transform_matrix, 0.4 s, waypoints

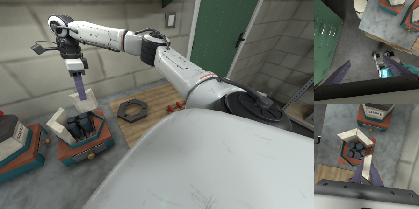R 603 -293 1028, 7 16 -99, 90 -44 -1, 25. L 348 310 1255, 0 0 -100, 0 -100 0, 128. Base. Head -62 41. Camera 110 -74 1348, 35 -66 -66, -88 -47 0
right matrix: 0.439 0.896 0.071 0.603 0.882 -0.445 0.157 -0.293 0.172 -0.006 -0.985 1.028; gripper: 0.025
left matrix: 1.000 0.000 0.000 0.348 0.000 -1.000 0.001 0.310 0.000 -0.001 -1.000 1.255; gripper: 0.128
base: 0.000 0.000 0.000
head: -1.083 0.722

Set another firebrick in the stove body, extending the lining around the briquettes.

right matrix: 0.506 0.859 0.086 0.627 0.845 -0.513 0.153 -0.259 0.175 -0.005 -0.985 1.015; gripper: 0.015
left matrix: 1.000 0.000 0.000 0.348 0.000 -1.000 0.000 0.310 0.000 0.000 -1.000 1.255
